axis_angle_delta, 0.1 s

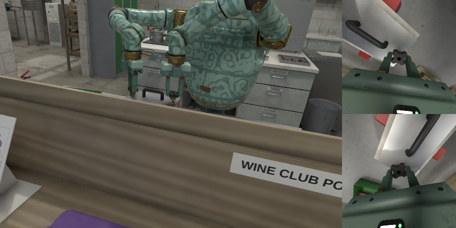R 467 -170 164, 1 0 -100, 45 89 0, 36. L 404 -4 170, 1 0 -100, -70 72 0, 36. Base. Camera 1197 553 527, -74 -52 -42, -60 80 7

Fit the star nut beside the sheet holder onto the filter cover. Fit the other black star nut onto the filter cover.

right position: -0.3 -0.1 0.2; rotation: 0.23 0.61 0.76 0.4; gripper: 2.6
left position: -0.1 0.0 -0.8; rotation: -0.03 -0.22 -0.97 2.1; gripper: 2.6
base: 0.0 0.0 0.0
